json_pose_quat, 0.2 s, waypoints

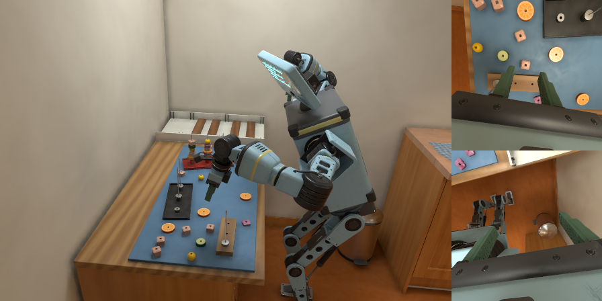R 157 -396 1195, 0 0 -100, 1 -100 0, 110. L 478 434 1069, 28 -4 -96, -14 -99 0, 42. Base. Camera 338 1462 1761, 8 -89 -45, -99 -10 2
{"right": {"position": [0.157, -0.396, 1.195], "rotation": [0.000, 1.000, 0.003, 0.001], "gripper": 0.110}, "left": {"position": [0.478, 0.434, 1.069], "rotation": [0.011, 0.987, -0.072, 0.142], "gripper": 0.042}, "base": [0.000, 0.000, 0.000]}

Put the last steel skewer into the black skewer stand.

{"right": {"rotation": [0.000, 1.000, -0.001, 0.001]}, "left": {"position": [0.447, 0.474, 1.085], "rotation": [0.003, 0.996, -0.042, 0.078]}}
